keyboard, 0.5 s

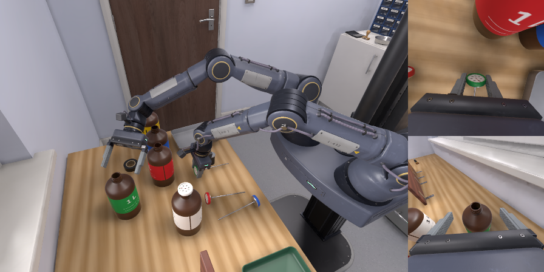R -275 569 519, -21 50 -84, -97 0 24, 110. L -31 741 656, -16 98 8, -38 -14 92, 43. Camera 764, 0 64 77, 100 0 0

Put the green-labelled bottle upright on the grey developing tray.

R> a2 f13 s6 L> x16
